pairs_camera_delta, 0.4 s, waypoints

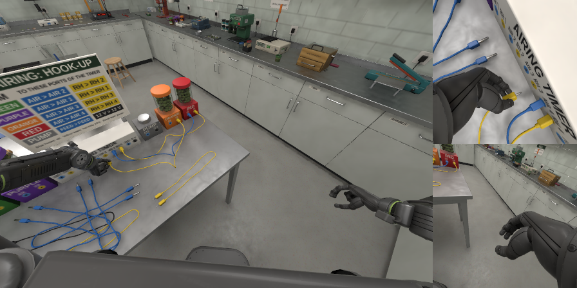R 416 195 501, -37 55 75, 16 -76 63, 21, tips 12 23 104, 20 57 105, 5 56 105, -8 33 56, -18 33 51. L -536 95 711, 24 -13 96, 53 -81 -24, 9, tips 13 -27 104, 20 -48 105, 6 -49 105, -8 -36 47, -18 -35 42. Base. Head 4 50. Camera 650, 0 -64 -77

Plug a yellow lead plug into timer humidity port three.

R: position x=+0 y=+0 z=+0 rotation rx=-0.1 ry=+0.4 rz=+0.7 grip=+1 thumb thumb_x=+0 thumb_y=+0 thumb_z=+0 middle middle_x=+0 middle_y=+1 middle_z=+0 ring ring_x=+0 ring_y=+0 ring_z=+0 little little_x=+0 little_y=+0 little_z=+0 | L: position x=-17 y=-12 z=+11 rotation rx=-0.4 ry=+0.2 rz=+0.2 grip=-9 thumb thumb_x=+1 thumb_y=-20 thumb_z=-8 index index_x=-3 index_y=+11 index_z=-4 middle middle_x=-1 middle_y=+9 middle_z=-4 ring ring_x=+0 ring_y=+0 ring_z=+0 little little_x=+0 little_y=+0 little_z=+0 | base forward=+0 left=+0 turn_left=+0.0
